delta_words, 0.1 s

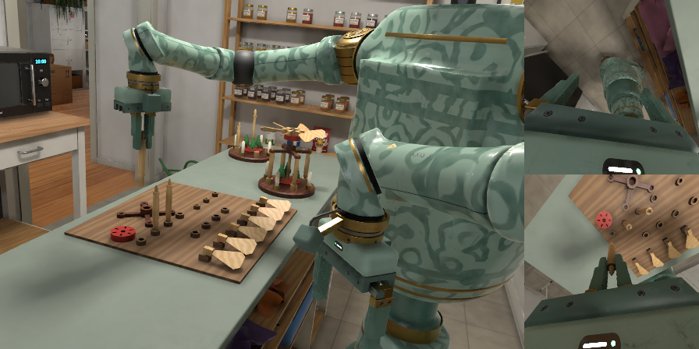R -240 251 932, -1 100 0, 72 1 70, 15. L 141 344 496, 1 100 0, -39 0 92, 110. Base. Camera 504, 3 30 95, 100 -10 0

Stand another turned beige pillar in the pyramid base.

R right 1 up 9 tipaway 0 close 3 L right 0 B500500500
